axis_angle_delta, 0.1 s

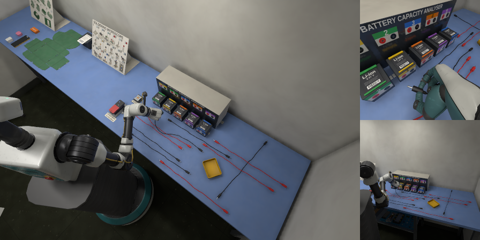R 450 -349 88, 46 19 -87, 0 -98 -22, 1, tips 17 34 106, 19 55 108, 7 45 63, -10 41 57, -22 41 51. Base. Camera -205 -626 1207, 48 8 -87, 13 -99 -3

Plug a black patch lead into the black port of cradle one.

position: -0.2 -2.4 -2.6; rotation: 0.13 0.10 -0.99 16.2; gripper: 0.0; thumb: 0.2 1.6 -1.0; index: 0.4 -1.7 -1.1; middle: 0.0 0.0 0.0; ring: -0.1 0.1 -0.1; little: 0.0 0.1 -0.1
base: 0.0 0.0 0.0
